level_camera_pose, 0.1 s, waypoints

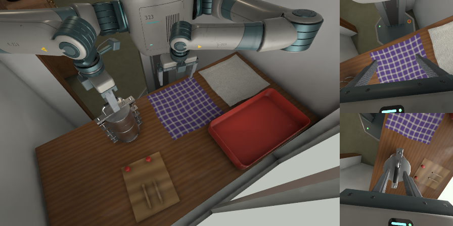R -219 496 344, -2 100 2, 65 3 -76, 45. L 7 596 543, -7 97 22, 96 0 29, 128. Base. Camera 1527, -3 86 52, 100 3 0
R445624336498600502565503424045 L502649386493597522596500529128 B500500500

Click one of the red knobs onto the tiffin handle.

R446619335498600502565502424045 B500501500
